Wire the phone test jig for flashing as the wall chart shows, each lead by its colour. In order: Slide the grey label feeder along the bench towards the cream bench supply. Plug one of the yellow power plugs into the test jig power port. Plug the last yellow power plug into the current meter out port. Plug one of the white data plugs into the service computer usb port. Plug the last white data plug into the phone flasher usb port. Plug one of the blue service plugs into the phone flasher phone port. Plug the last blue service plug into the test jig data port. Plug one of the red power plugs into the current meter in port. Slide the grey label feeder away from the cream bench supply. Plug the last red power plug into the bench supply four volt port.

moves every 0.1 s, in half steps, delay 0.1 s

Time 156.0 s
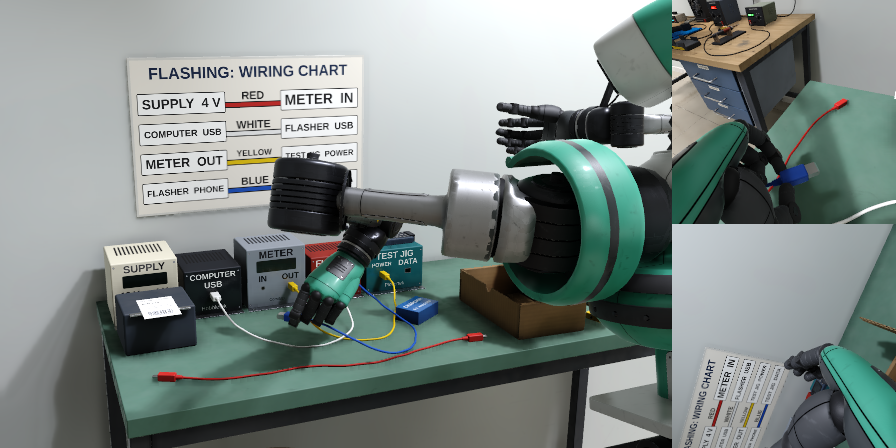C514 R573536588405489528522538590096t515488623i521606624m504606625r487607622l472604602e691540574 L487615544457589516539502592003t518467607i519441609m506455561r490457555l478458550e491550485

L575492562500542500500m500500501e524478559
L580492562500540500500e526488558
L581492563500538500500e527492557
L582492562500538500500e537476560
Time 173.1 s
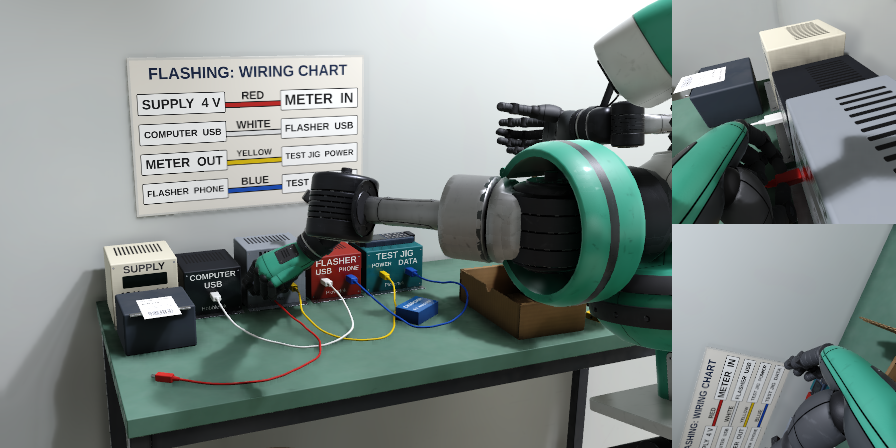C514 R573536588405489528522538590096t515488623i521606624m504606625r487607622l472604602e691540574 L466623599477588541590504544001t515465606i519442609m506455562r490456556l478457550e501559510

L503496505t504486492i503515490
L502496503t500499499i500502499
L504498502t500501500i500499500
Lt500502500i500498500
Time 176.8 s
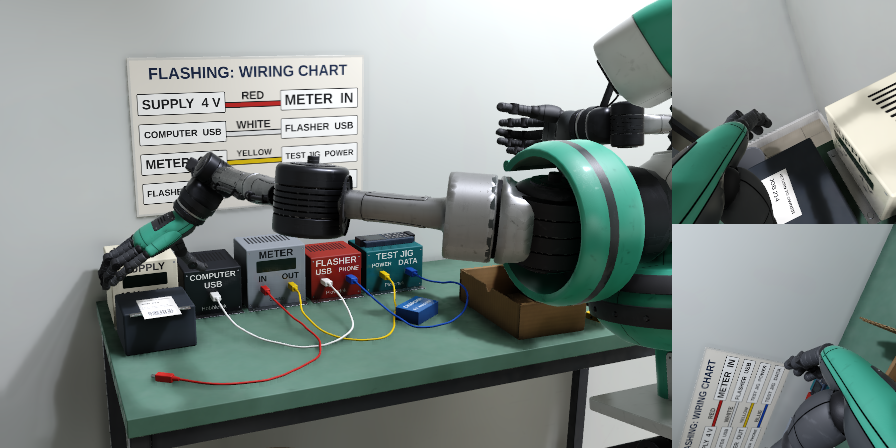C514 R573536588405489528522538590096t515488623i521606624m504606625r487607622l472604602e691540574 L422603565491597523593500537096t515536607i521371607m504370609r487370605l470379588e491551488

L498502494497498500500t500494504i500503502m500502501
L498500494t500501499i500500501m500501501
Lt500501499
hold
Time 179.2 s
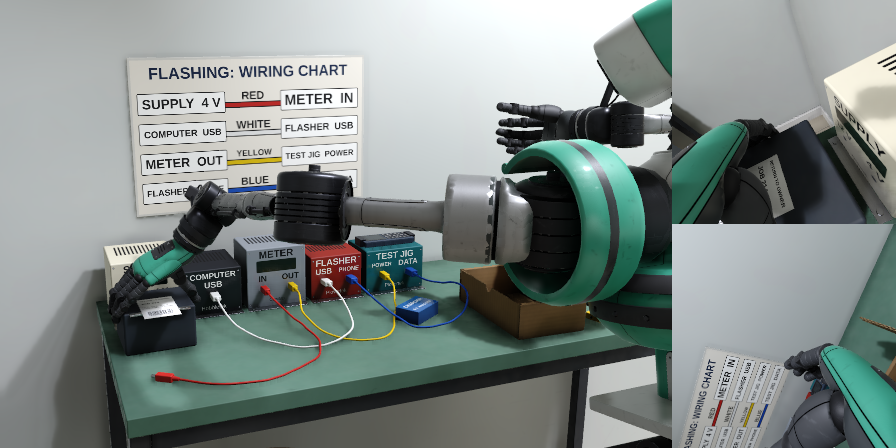C514 R573536588405489528522538590096t515488623i521606624m504606625r487607622l472604602e691540574 L421615564491597522592500538096t515526615i521384619m504388623r488386618l472387595e492554490

Lt500492504i500507503m500503500r500502501l500500501
Lt500494502i500509503m500506501r500502501
Lt501494502r500503501
Lt501493502i500508503m500506501
Lt501493503i499509504
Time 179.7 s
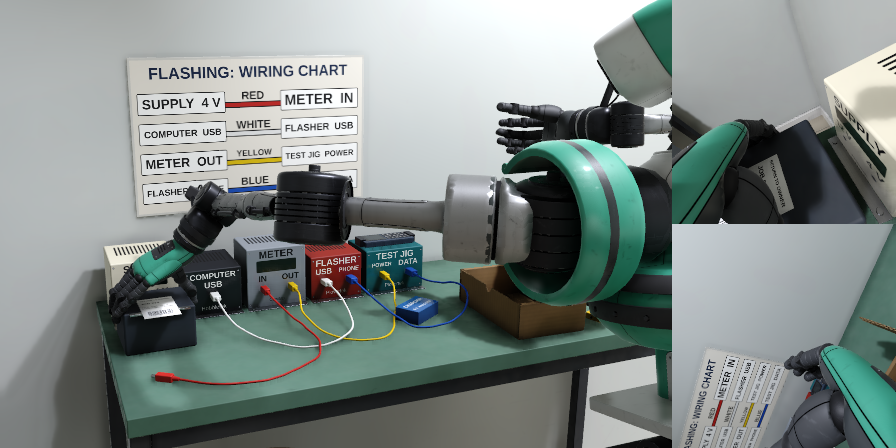C514 R573536588405489528522538590096t515488623i521606624m504606625r487607622l472604602e691540574 L421615564490597522592500538096t515520618i521387620m504388622r488387618l472386595e492554490

L508500501502500499500t501492503m500507502l500501501
L517500500i499511504m500508502
L534500496
L550498492t499491503i499514505m499510502r499504501
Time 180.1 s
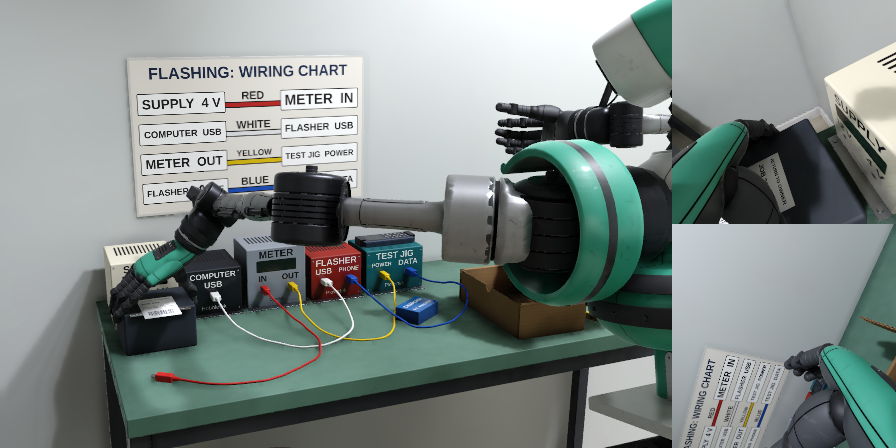C514 R572536588405490528522538590096t515488623i521606624m504606625r487607622l472604602e691540574 L422615563490597522593500538096t517518619i522385619m505387622r488386617l472386595e491554488

L563498493t497487504i499513505m499507501r499503501
L567496497t497486504i499515506m499508501
L568496504t496485504l500501501
L567496509i499518507m500510502
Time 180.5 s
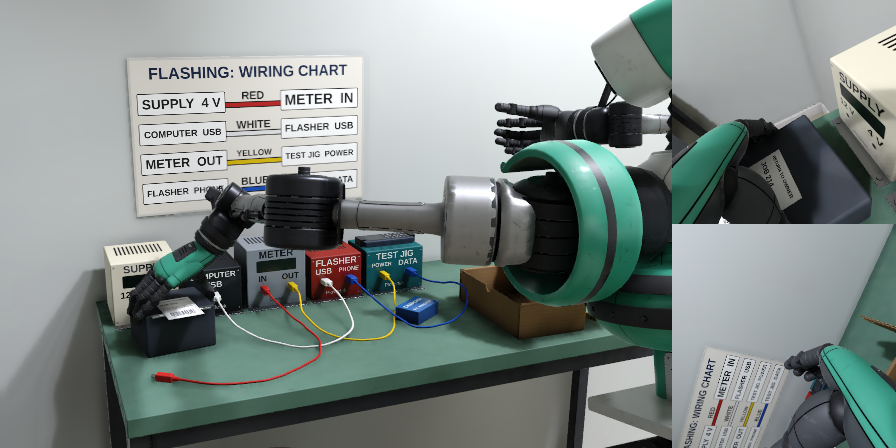C514 R572536588405490528522538590096t515488623i521606624m504606625r487607622l472604602e691540574 L432615561490597522592500539096t520516620i522382618m504386622r488386617l472387596e489553481

L566496515t495486503i499519507
L567496519m500511502
L566496525t496485503i499519507m500510502
L567496529
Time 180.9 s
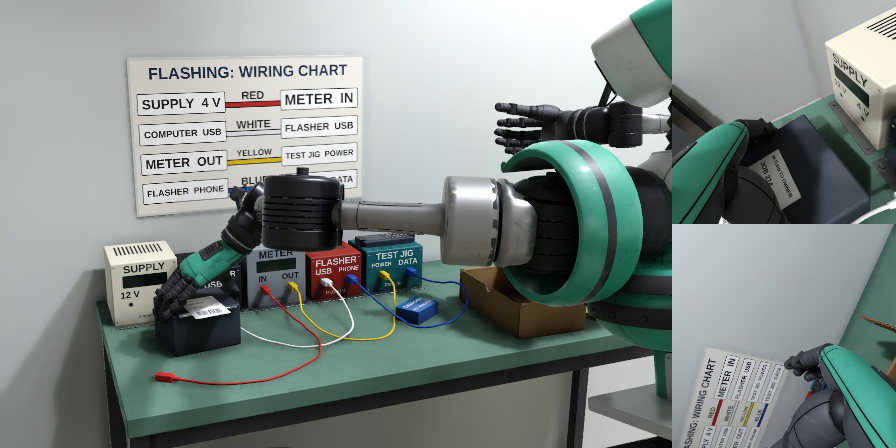C514 R572536588405490528522538590096t515488623i521606624m504606625r487607622l472604602e691540574 L442615562490597522592500540096t520515620i521381617m504385622r487386617l472387596e489553480

L569496532
L569496532
L565496530
L559496529
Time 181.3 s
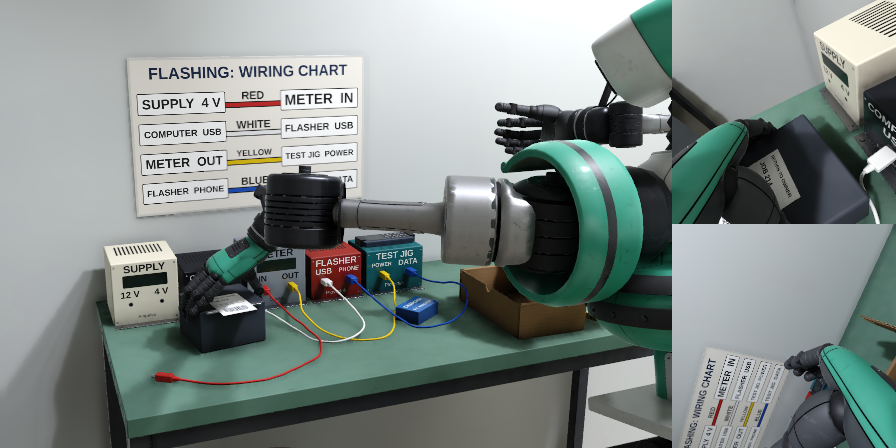C514 R572536588405490528522538590096t515488623i521606624m504606625r487607622l472604602e691540574 L453615566491597522592500540096t520514620i520381617m504385621r487385617l471386595e490553482

L548496523
L534496518
L524496513
hold
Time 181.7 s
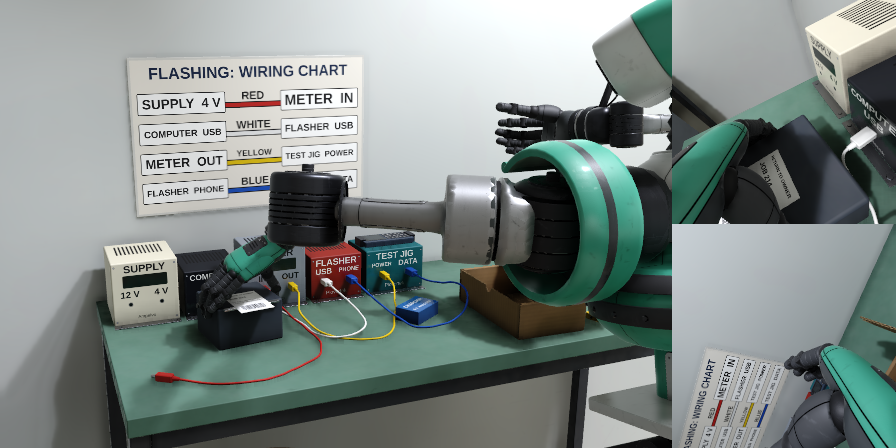C514 R572536588405490528522538590096t515488623i521606624m504606625r487607622l472604602e691540574 L459615569491597522592500540096t519514620i520381617m504385622r487385617l472386595e490553485

hold
hold
L517496503
L520496498
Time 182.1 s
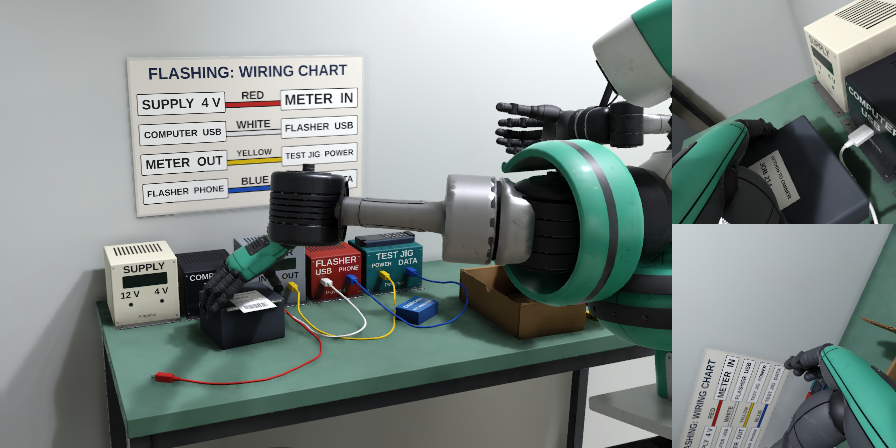C514 R573536588405490528522538590096t515488623i521606624m504606625r487607622l472604602e691540574 L459615569491597522592500539096t519515620i521382617m504385622r487385617l472386596e490553485

L525496494e499492491
L528496491
L528496488
L524496486t494485504i498517507r499502501
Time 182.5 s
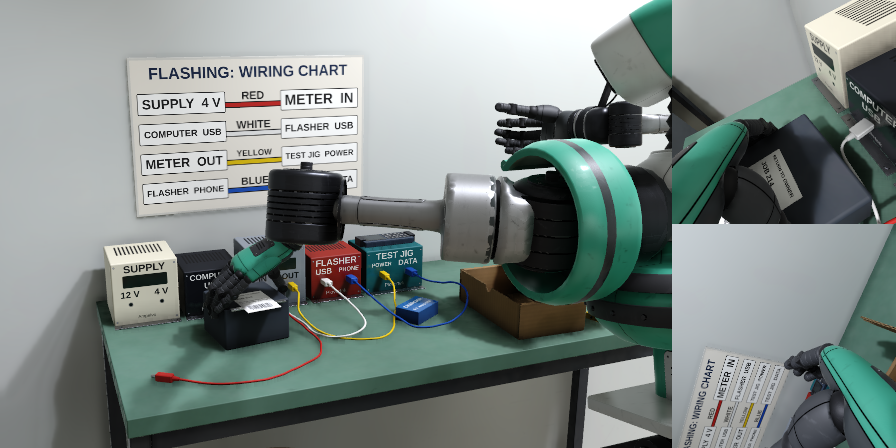C514 R572537588405490528523538590096t515488623i521606624m504606625r487607622l472604602e691540574 L462615568491597522592500538096t522515620i522382618m505385622r488386617l472387596e490552484

hold
L513496494
Lt492483504i498516506m499508502
hold
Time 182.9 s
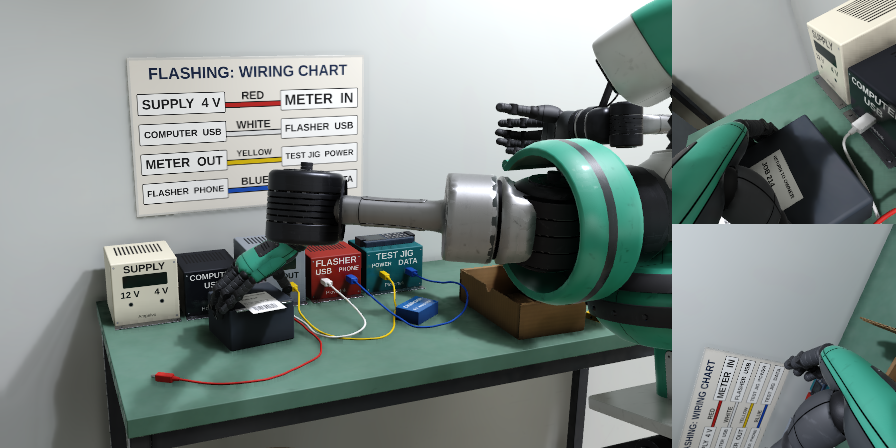C514 R573536588405490528522538590096t515488623i521606624m504606625r487607622l472604602e691540574 L464615567491597522592500538096t521516620i522382618m505386622r488386618l472387596e490552482

hold
L504496495
L499496496
L493496497
L488496496
L485496496t494482504i499513505m500506501r500502501
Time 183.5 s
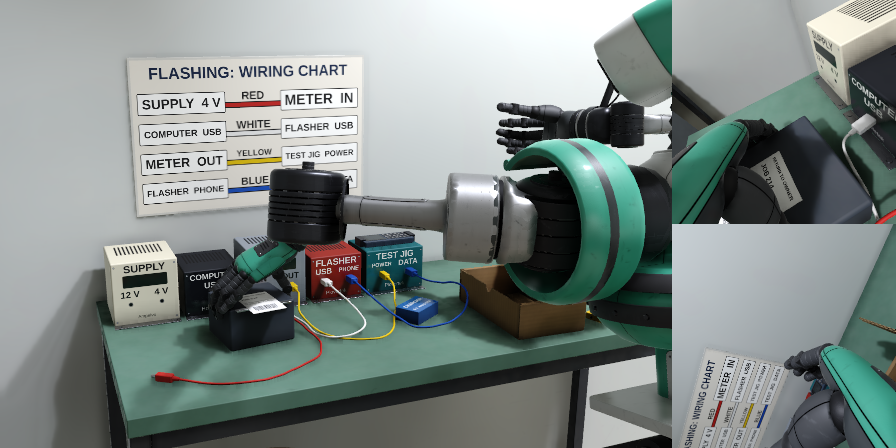C514 R573536588405489528522538590096t515488623i521606624m504606625r487607622l472604602e691540574 L463615567491597522592500538096t519518619i521384619m504387623r487387618l472387596e490552483

L483498497
L485498496t498481505i500511504
hold
Lt502480505i500510504m500504500r500502501
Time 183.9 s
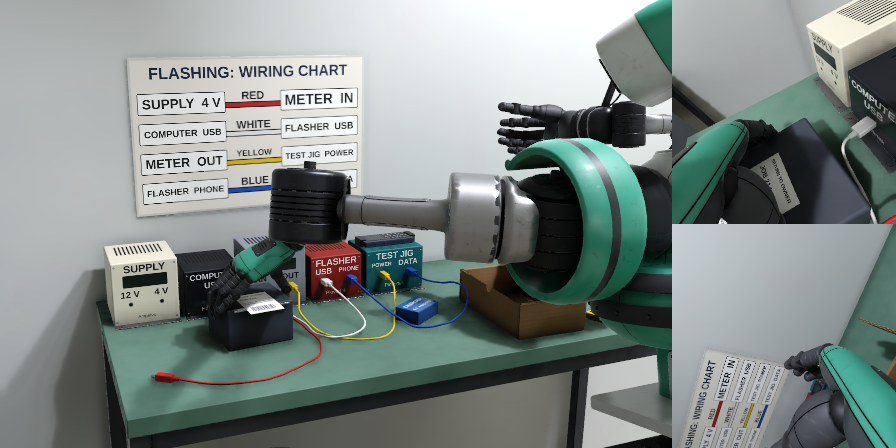C514 R573536588405489528522538590096t515488623i521606624m504606625r487607622l472604602e691540574 L462615568490597522592500538096t515519619i520385619m503388623r487388618l472388596e490552483

hold
Lt503483505i500507503m500503501r500501500
L492498496t500495502i500503501m500501501
L495498496t499501500i500500499m500499500r500499500l500499500
L496496498t499501499i500499499m500499499r500498499l500498499
L496492498t500502499i500498499m500498498r500497498l500497498
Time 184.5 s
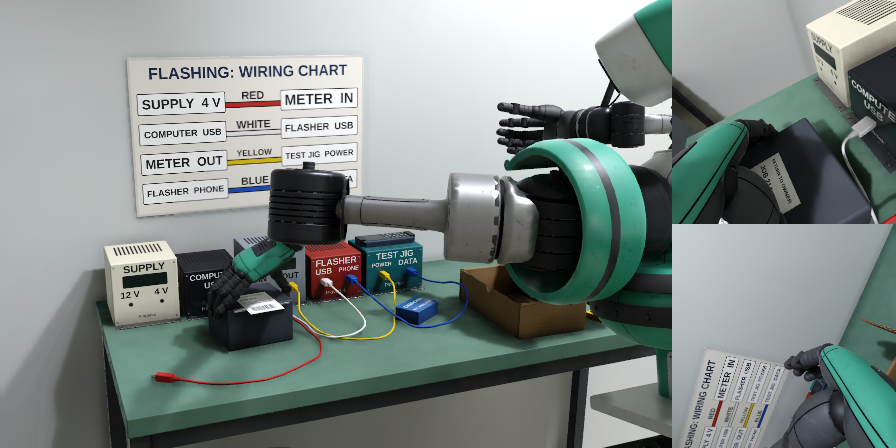C514 R573536588405489528522538590096t515488623i521606624m504606625r487607622l472604602e691540574 L462615567491597522593500538096t516520619i520385619m503387623r487388618l472388596e490552483

L499476498t501502499i500497499m500497498r500497498l500497497
L499458498t501505496i500495496m500493495r500493495l499495495
L499452498t501507495i500495496m501492494r500492495l499495495
L500456500t498505497l499496496
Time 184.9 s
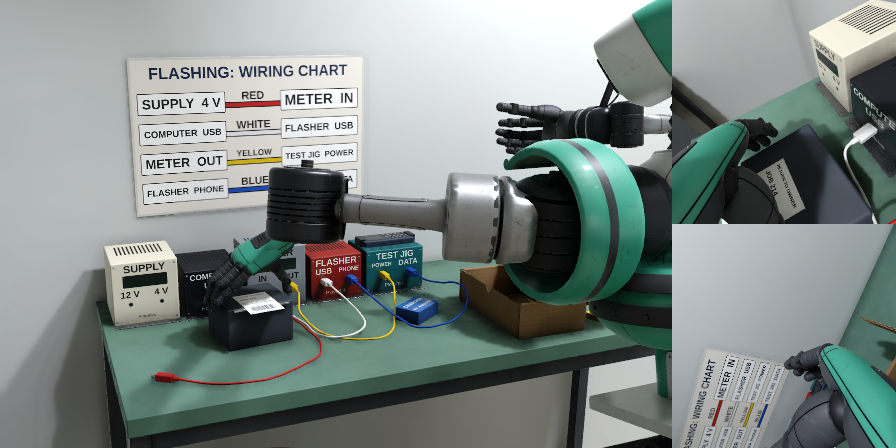C514 R573536588405489528522538590096t515488623i521606624m504606625r487607622l472604602e691540574 L462610567491597522592500538096t517524617i520381617m503384620r487384616l472386595e490551482

L500474500i501498499l499497497
Li501500500
L500498500l499497497
hold
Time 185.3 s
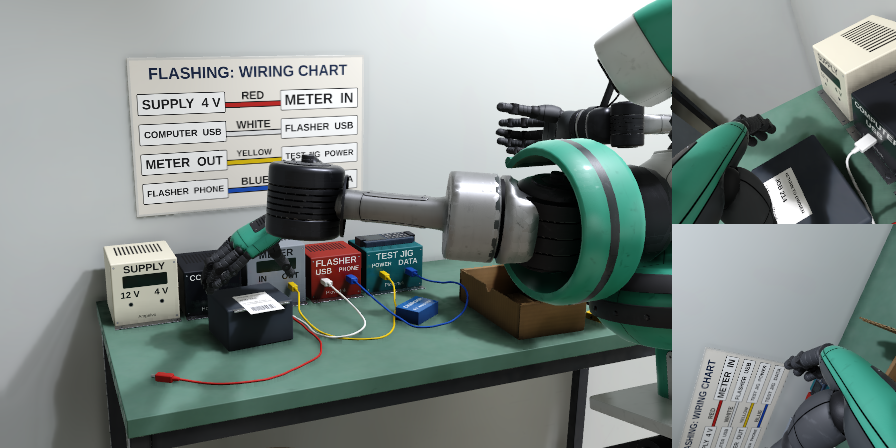C514 R573536588405489528522538590096t515488623i521606624m504606625r487607622l472604602e691540574 L462605567491597522592500538096t515529614i521378614m504378615r487378612l472383593e490550481

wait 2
Lt500499500m500501500
Lt500496502i498504503m500515503r500508503l500499499
Lt501491506i496510507m500555495r500543504l501520512
Lt500487508i495514509m501570474r502575480l504556510
Lt502487507i496513507m502557461r503569456l507574483
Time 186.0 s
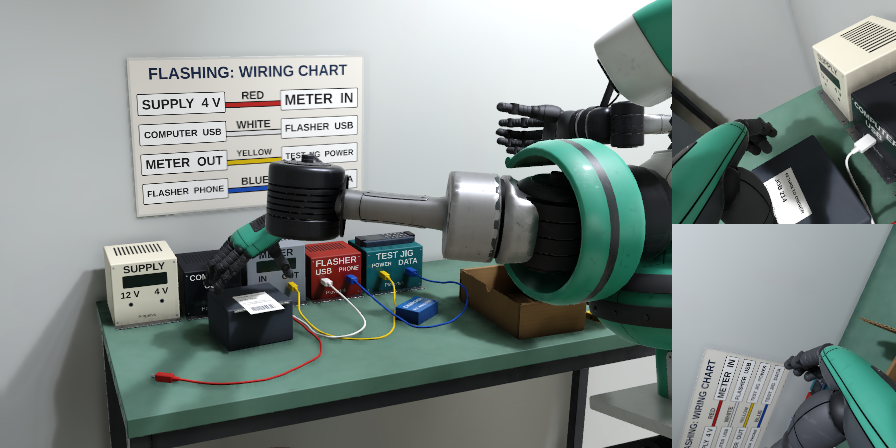C514 R573536588405489528522538590096t515488623i521606624m504606625r487607622l472604602e691540574 L462605567491597522592500538096t515523618i518384619m504415616r487405617l472394601e490550481

Lr503537456l506555456
Lt500496501m501507485r502509476l504524460
Lm501502493l500503479
Lt499500500m500501495r500500498l500500494
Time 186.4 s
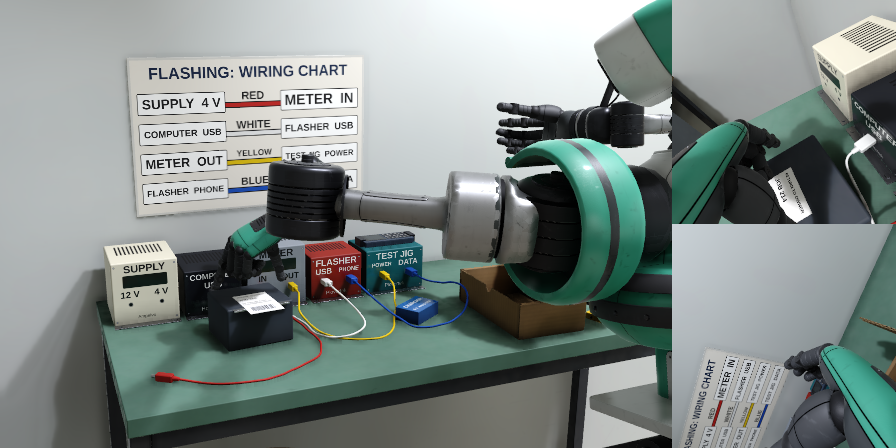C514 R573536588405489528522538590096t515488623i521606624m504606625r487607622l472604602e691540574 L462605567491597522592500538072t516512623i515395624m506455579r490460572l478462564e490550481

L497502492501496502500t499490502i500505502m500501496r500500495l501499497
L489504481504488502500t500484502i500510502l501499499
L479510463505478504500t500484499i500511501
L468516444508466504500t500489495i500512497
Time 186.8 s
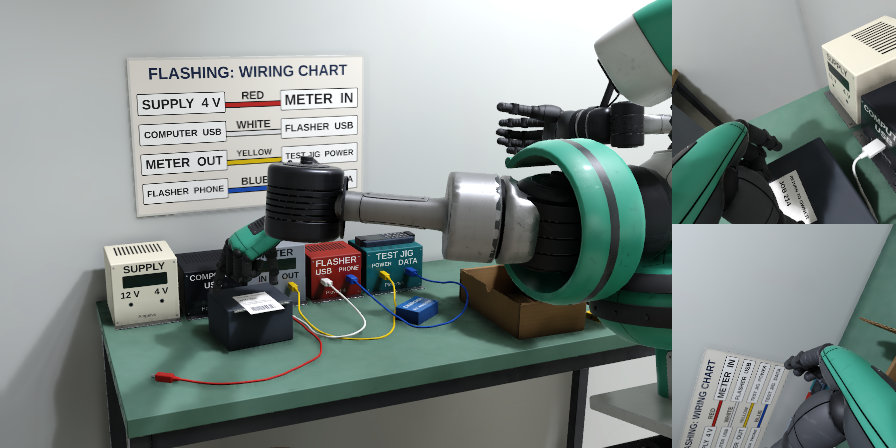C514 R573536588405489528522538590096t515488623i521606624m504606625r487607622l472604602e691540574 L460605565488596524590500544056t515501625i515403626m506456574r490460567l479461560e489550480

L462522431508460504500t500491488i500510492
L461522427509458506500t501490484i500512485
L463520426509456509500t501491487i501511485
L466520424507456510500t501488492i501510490
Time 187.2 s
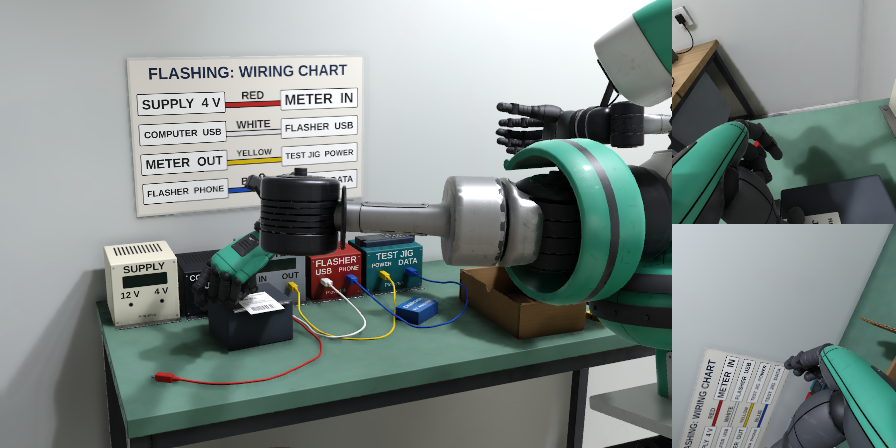C514 R573536588405489528522538590096t515488623i521606624m504606625r487607622l472604602e691540574 L452610550477594525573500569034t516487611i516419614m506456574r490460567l479461560e488552473

L468520422506456508500t500489497i501510496
L471520420506456508500t501489499i501510499
L473520423504458509500t499501500i500501499r500500499
L478518427504460509500t500499499i501503498m500500498r500500498l500500498
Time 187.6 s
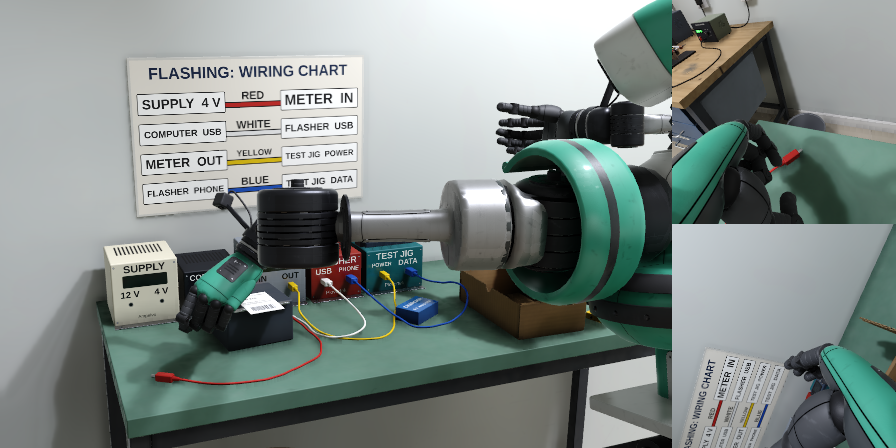C514 R573536588405489528522538590096t515488623i521606624m504606625r487607622l472604602e691540574 L445614532463591519546500589015t517474606i517431607m506456574r490460567l479461560e488554466

L483514441503468508500t500503500i501504500m500500501r500500499l500501500
L490508461502480506500t501498500i501504501m500500501l500500501
L495504479500488503500t501497501i500503502m500500501r500500501l500500501
hold
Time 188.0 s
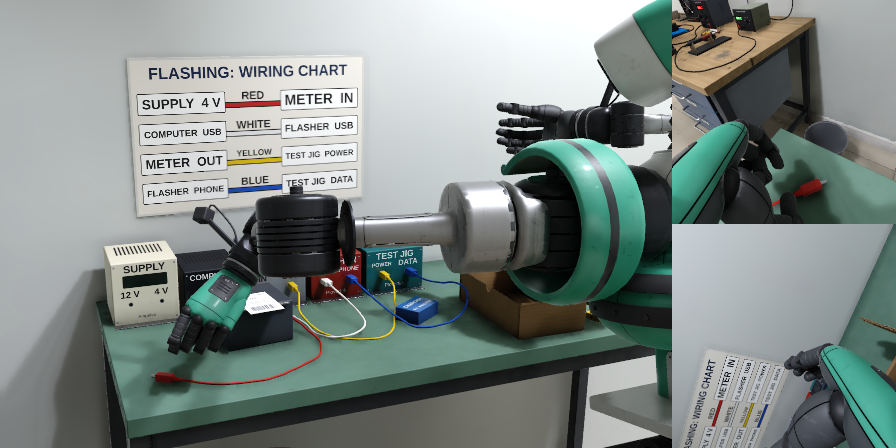C514 R573536588405489528522538590096t515488623i521606624m504606625r487607622l472604602e691540574 L441617521455588513527500596015t517475606i518434608m506456574r490460565l479461560e489555461

Lt500499500i500501500
Lt500495498i501506497m500500498r500499498l500500498
Lt500499500i500500499m501500500r500499500l501500500
L496508501t500498499i500502499m501500500
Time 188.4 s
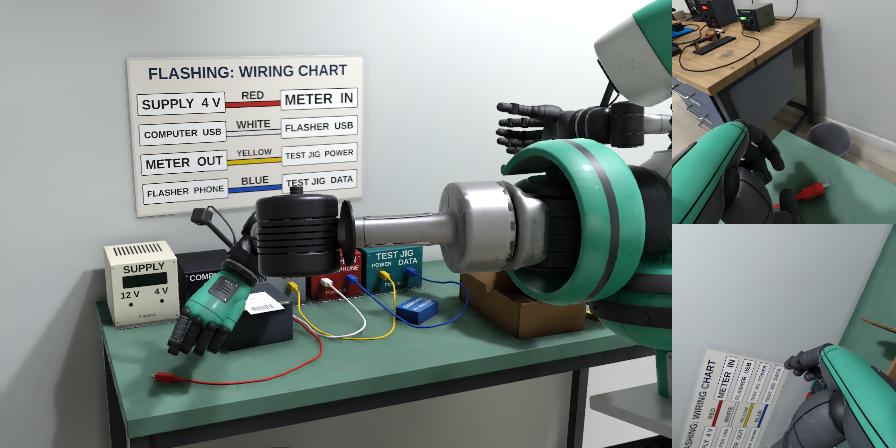C514 R573536588405489528522538590096t515488623i521606624m504606625r487607622l472604602e691540574 L441617521455588512526500597009t517471606i518437607m506456573r490460565l479461559e489556461

L486524505t500501501i499497501m500500501r500500501l500500501
L480540507
L479552508501498502500e499504527
L482550505e499504527
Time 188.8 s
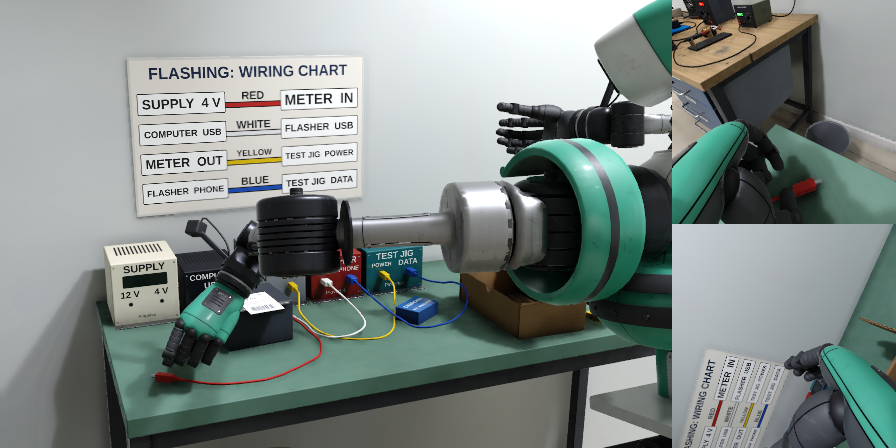C514 R573536588405489528522538590096t515488623i521606624m504606625r487607622l472604602e691540574 L438624521455588511525500597010t517471606i518435607m506456574r490459566l479461560e488556464

L490538502
L497528500
L502518499
L502510499
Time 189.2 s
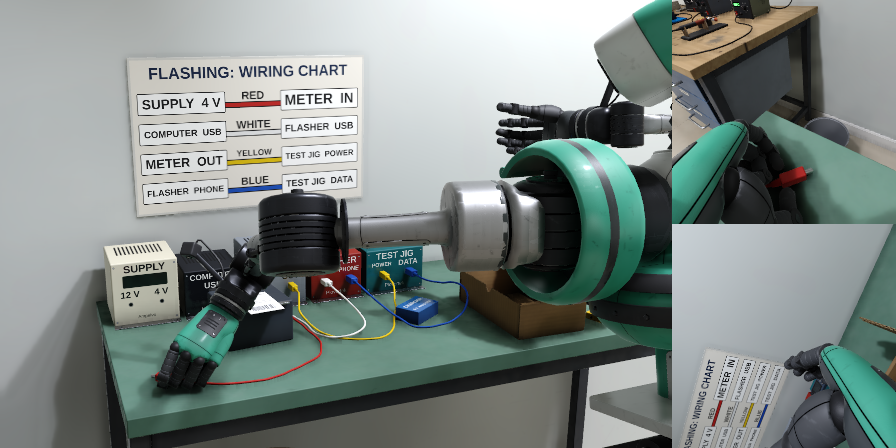C514 R573536588405489528522538590096t515488623i521606624m504606625r487607622l472604602e691540574 L436632522454588511525500597010t517471606i518435607m506456574r490459566l478461560e488558468

hold
L500504500
Li500500501
hold
Lt499495501i500504501
L500502500t499495500
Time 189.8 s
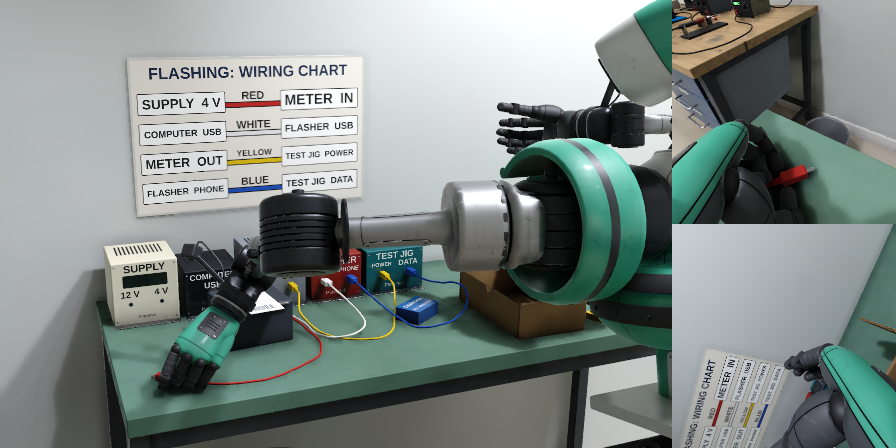C514 R573536588405489528522538590096t515488623i521606624m504606625r487607622l472604602e691540574 L436632522454588512525500597010t518471606i518435607m506456574r490459566l478461560e488558469

Li500505500
Li501505500
Li501505500
L500500500t500499500i501505500
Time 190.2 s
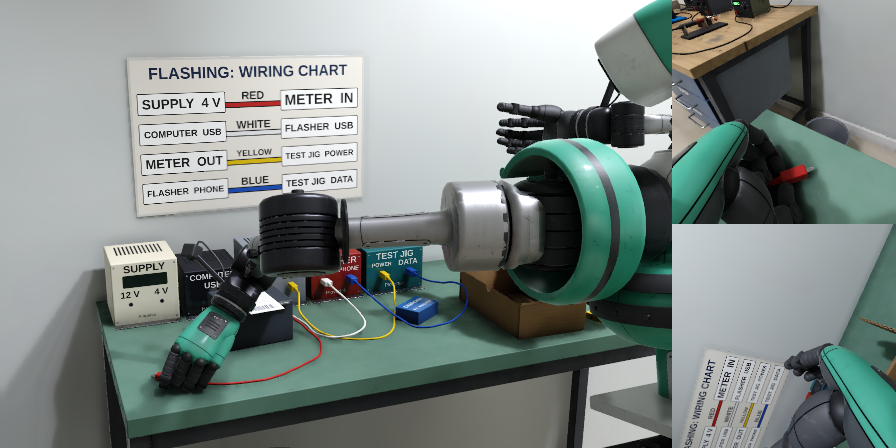C514 R573536588405489528522538590096t515488623i521606624m504606625r487607622l472604602e691540574 L436632522454588512525500597002t518466606i518441608m506456574r490459566l478461560e488558469

Lt500498499i500504498
Lt501488493i502511492m500500498r500500498l500500498
Lt502480487i504518486m500500497r500500497l501500497
L500500500t502482490i504516489m500500497
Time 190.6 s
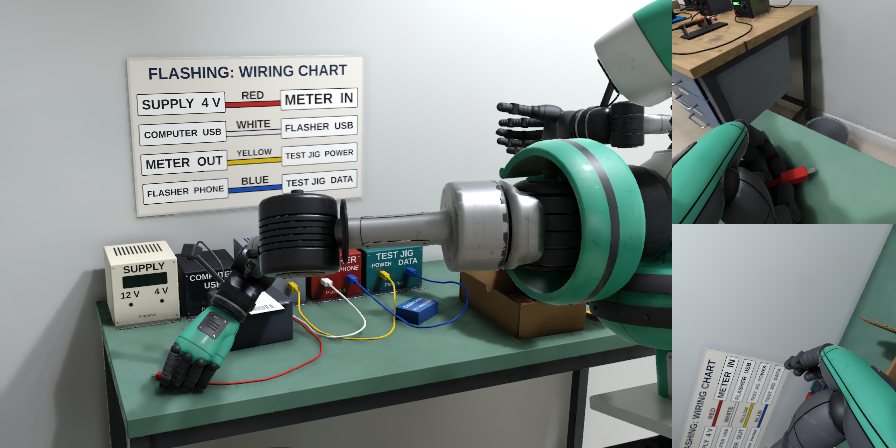C514 R573536588405489528522538590096t515488623i521606624m504606625r487607622l472604602e691540574 L436632522454588512525500597001t518466606i518443607m506456573r490459565l478461559e488558468

Lt502485492i503515491m500500497r500500497l501499497
L500502500t501489494i502511494m500500497r500500497
Lt501489494m500500497l500500498
Lt501488493i503513493m500500497r500500497l500500498
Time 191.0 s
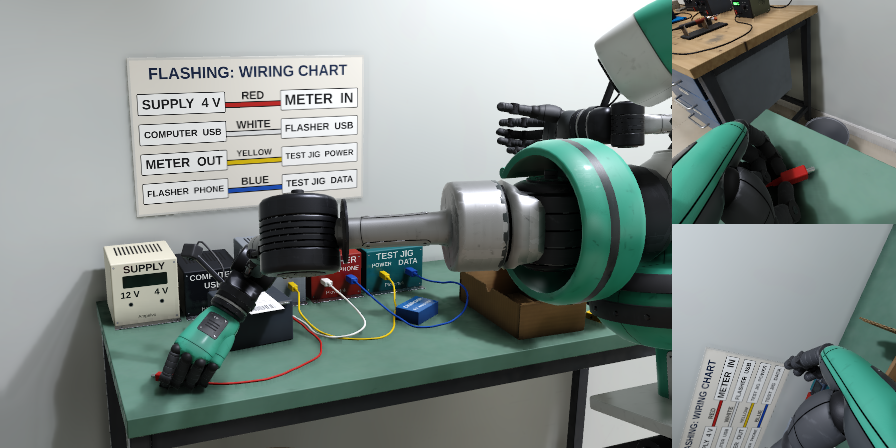C514 R573536588405489528522538590096t515488623i521606624m504606625r487607622l472604602e691540574 L436632522454588512525500597001t518465606i518442608m506456569r490459561l479460555e488558469

Lt501485492i503515491m500500497l500500498
Lt502483490i504517489m500500497r500499497l500499498
Lt502480488i504519487m500500497l500499498
Lt503478486i505521485r499499498
Lt503476484i505523483m500499498r499499498
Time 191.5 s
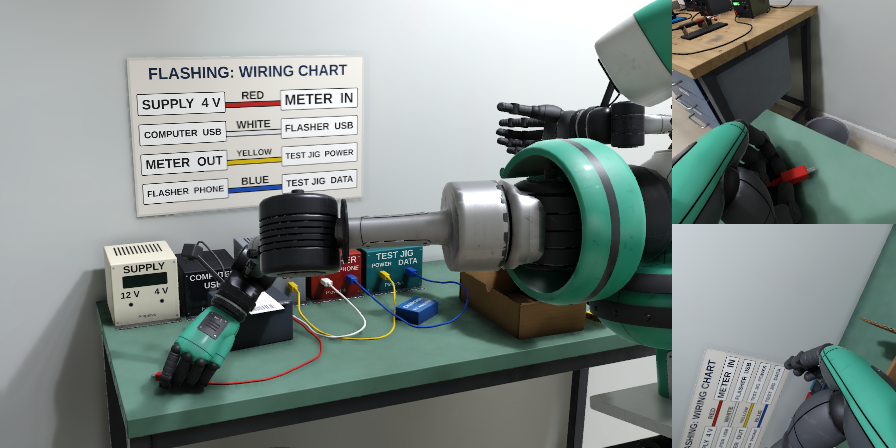C514 R573536588405489528522538590096t515488623i521606624m504606625r487607622l472604602e691540574 L436632522454588512525500597001t518465606i519443608m506456565r491459558l479459553e488558469

L500494500l500499499
L500482500r500499499
L493468505500506500500t503477485i505521484r500499499
L488460514500516500500t502481488i504518487m500499499l500499499
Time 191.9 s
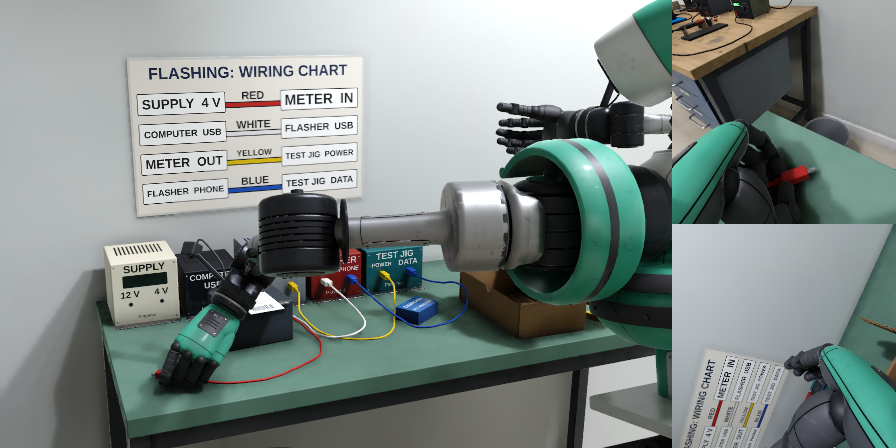C514 R573536588405489528522538590096t515488623i521606624m504606625r487607622l472604602e691540574 L436630522454588512525500597001t518465606i519443608m506455563r490458556l478458551e488558468

L478464525500526500500t501486491i503514490m500499498r500499498l500499498
L472476537498536501500t500489493i502511493r500499499l500500499
L471486542498542501500
L475488544498544501500t501486492i503513491m500500501
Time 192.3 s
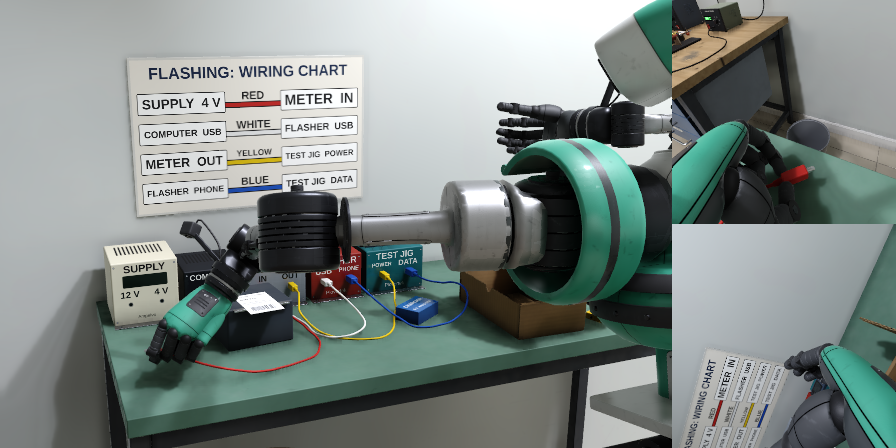C514 R573536588405489528522538590096t515488623i521606624m504606625r487607622l472604602e691540574 L432623528457588520542501591002t518465606i518443608m506454561r490457555l478457550e488556466

L478488545498544501500t501483490i503516489r500500501l501500501
L482488547498544501500t502481488i504518487
L487488548501544502500t502479486i504520485
L492488547501544502500t503477484i504521483
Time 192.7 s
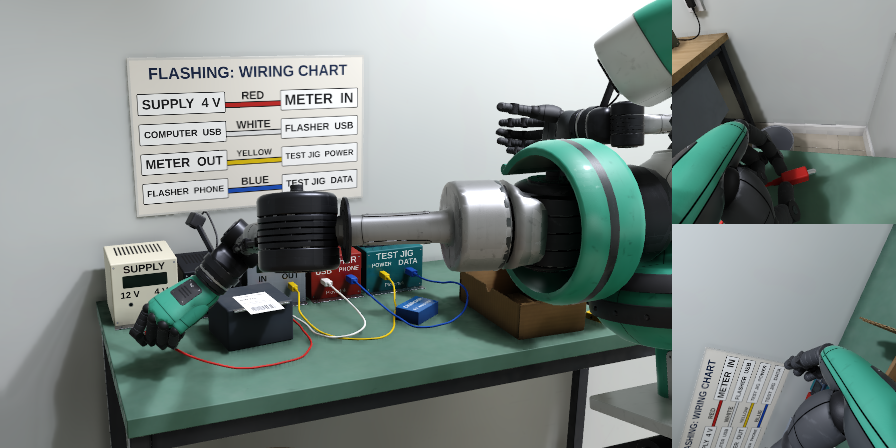C514 R573536588405489528522538590096t515488623i521606624m504606625r487607622l472604602e691540574 L427621538465589531570502572002t518465606i519443608m506454562r490457556l478458550e488556465

L494488548500544503500t503476483i505522482
L498488550500544503500t503476484
L503492564501536502500
L505496584500522500500e501494560
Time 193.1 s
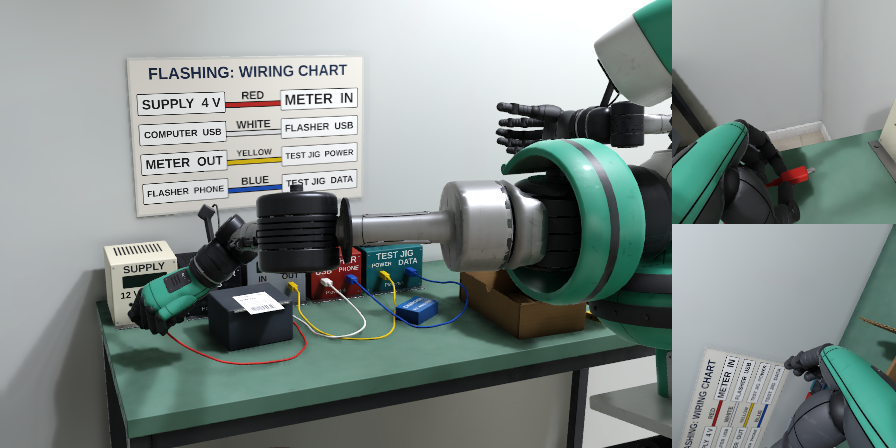C514 R573536588405489528522538590096t515488623i521606624m504606625r487607622l472604602e691540574 L426619550476588540589503545002t518465606i518443608m506454562r490457556l478458551e488556464

L500506595500510500500
L490518595
L487526572
L489520547
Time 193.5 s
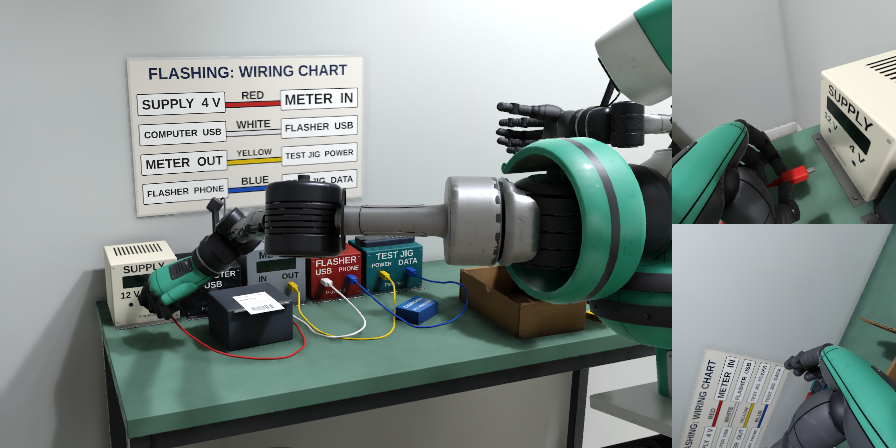C514 R573536588405489528522538590096t515488623i521606624m504606625r487607622l472604602e691540574 L425620569481589542593503536001t518465606i518443608m506454562r490457556l478458551e490556481

L492510523
L496504508
Lt502479486i504520485
Lt502484490i504516489m500500499r499499498l500500499
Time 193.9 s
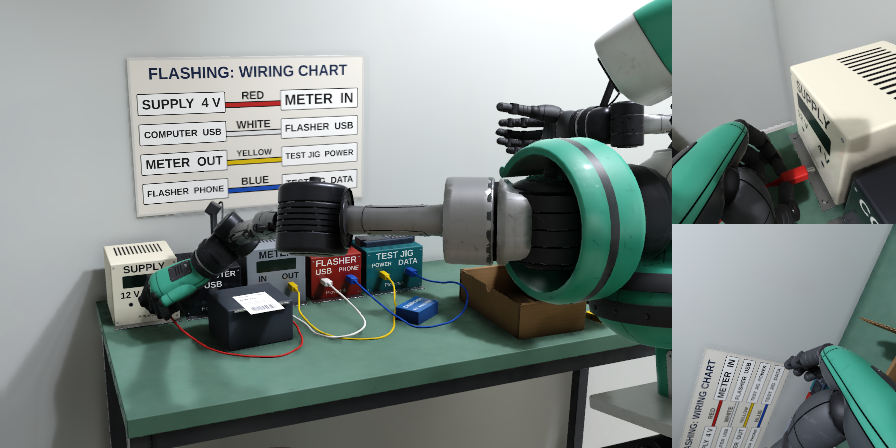C514 R573536588405489528522538590096t515488623i521606624m504606625r487607622l472604602e691540574 L423623576481588542593503536001t518465606i518443608m506454562r490457556l478458551e492558490

Lt501488493i503512492
Lt501489494i502511493r500500499
hold
L497500502
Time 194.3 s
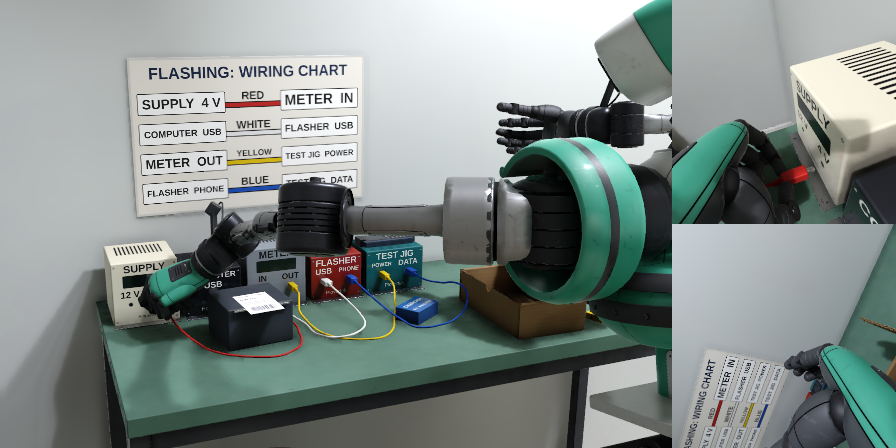C514 R573536588405489528522538590096t515488623i521606624m504606625r487607622l472604602e691540574 L423623576480588543593503536002t518465606i518443608m506454561r490456554l478458550e492558490

L493500507
L494500512m500501501r500500501l500500501
L495500511
L497498509
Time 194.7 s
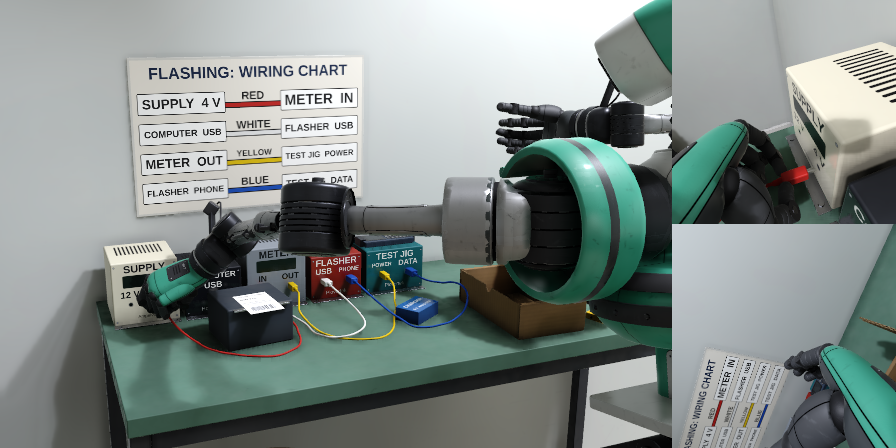C514 R573536588405489528522538590096t515488623i521606624m504606625r487607622l472604602e691540574 L422623577480588543593503536002t518466606i519443608m506455561r490457555l478458550e493559493

L499496508
Lt501487493i503512492
L501498504t502485492i503515490
Lt502483490i504517488
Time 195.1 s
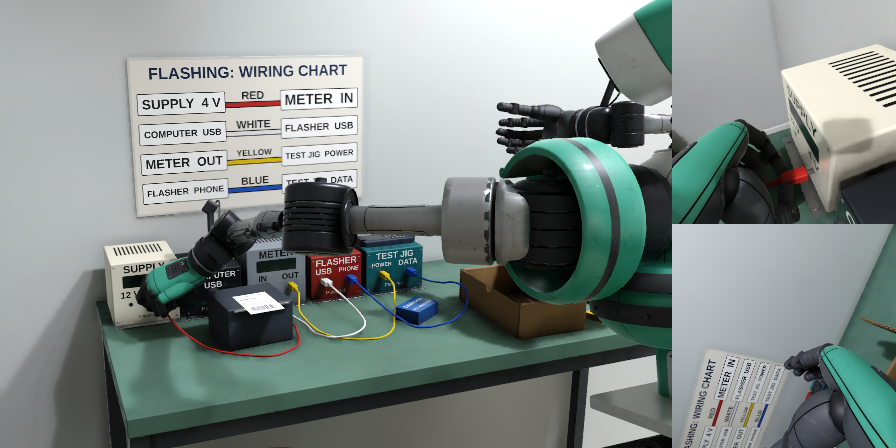C514 R573536588405489528522538590096t515488623i521606624m504606625r487607622l472604602e691540574 L422623578480588543593503536001t518465606i518443608m506455562r490457556l478458551e494559495

Lt503480488i505519486
Lt503477485i505522483
L500498510500496500500t504476484i506523482
L501498516500490500500
L503498522503490500500t504476484
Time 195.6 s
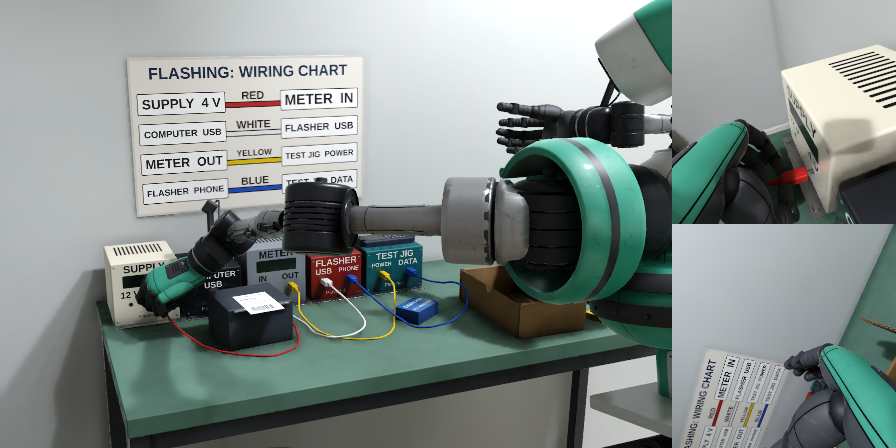C514 R573536588405489528522538590096t515488623i521606624m504606625r487607622l472604602e691540574 L421623579480588542593503537001t517465606i518443608m506455562r490457556l478458551e494559496

L503498525503492500500
L500498522
hold
hold
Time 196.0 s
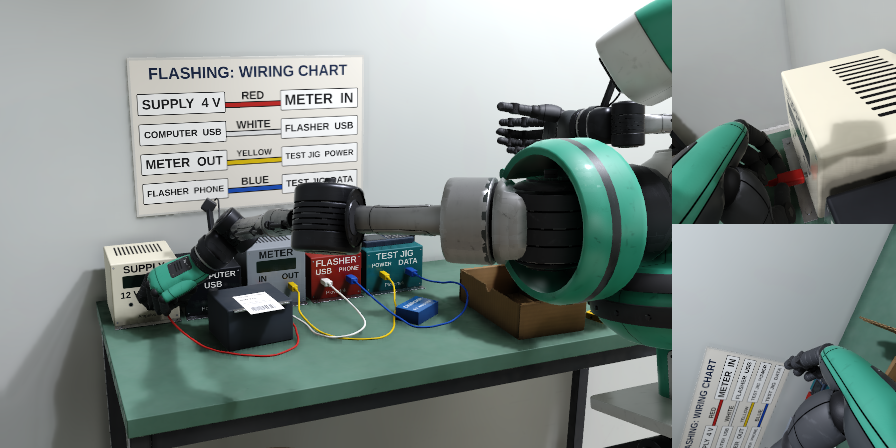C514 R573536587405489528522538590096t515488623i521606624m504606625r487607622l472604602e691540574 L421623580477588541590503544001t514465606i518442609m506455562r490457556l478458551e497561500

hold
L506498515500498500500
L506498515500494500500
L504498517500494500500
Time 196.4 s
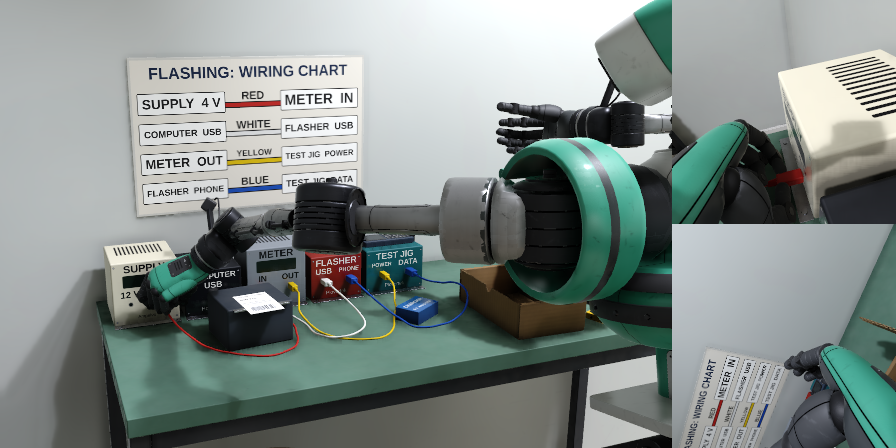C514 R573536588405489528522538590096t515488623i521606624m504606625r487607622l472604602e691540574 L421623581476588541590503544001t515465606i518442609m506455562r490457556l478458551e497561502

L504498517
L504498517502500499500
hold
L506498515500502500500
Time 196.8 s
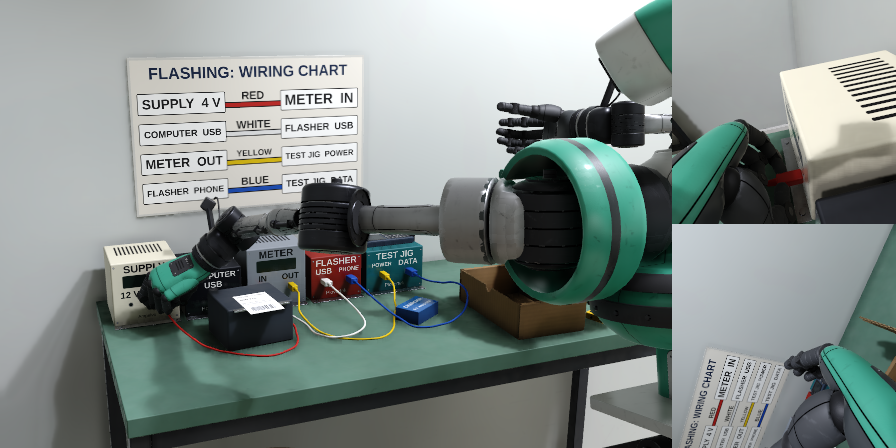C514 R573536587405489528522538590096t515488623i521606624m504606625r487607622l472604602e691540574 L421623582475588540588503548001t514464606i518442609m506455562r490457556l478458551e499562504

hold
Lt506482489i504519486
L505496511t502494497i501507496
L505496507t500501500i500499500
L503498505t500502500
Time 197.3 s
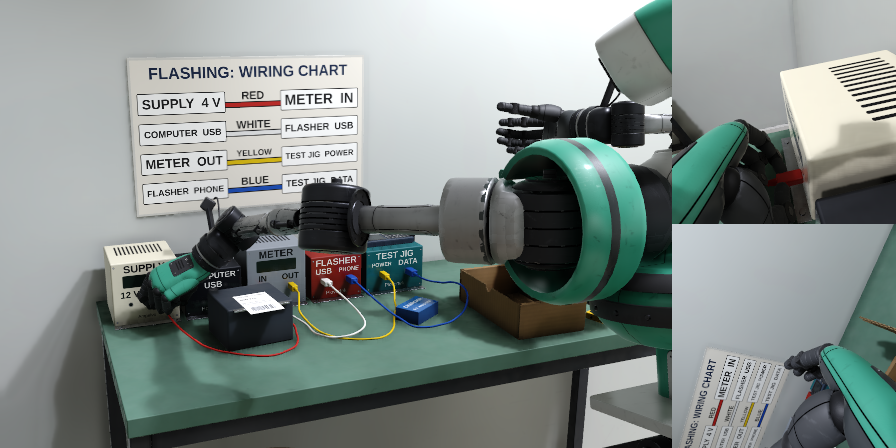C514 R573536587405489528522538590096t515488623i521606624m504606625r487607622l472604602e691540574 L421623582475588540588503548001t514464606i518442609m506455562r490457556l478458551e499561504

Lt500503501i500499500
Lt500503500i500499499
L504496502t500506500i499495499m500500502r500501501l500501501
L503488500t501511501i499489498m500501506r500501502l500501502
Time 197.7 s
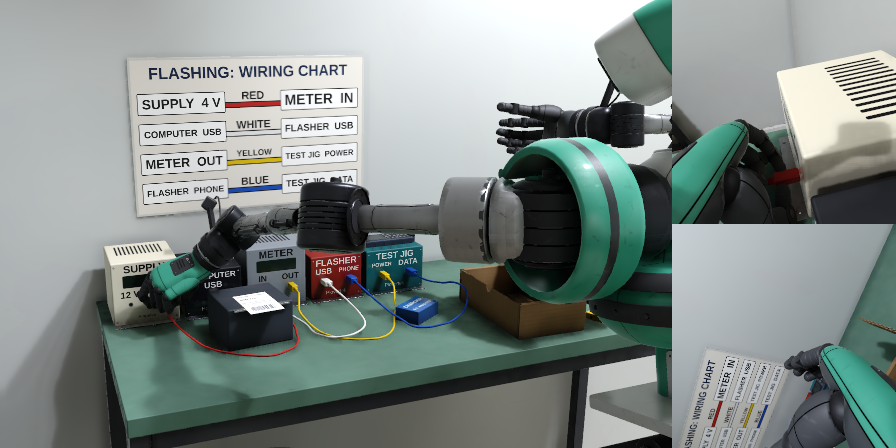C514 R573536588405489528523538590096t515488623i521606624m504606625r487607622l472604602e691540574 L421623582475588540588503547005t514467606i518439609m506455562r490457556l478458551e498561504

L502476496t501514501i498483497m500502507r500502506l501501504
L507460493t500516506i498483502m500501507r500501504l501502506
L513450491498500501500t499515510i498487509m500500506r500501507l501501503
L534454500491506504500t500509507r500501505l500500502
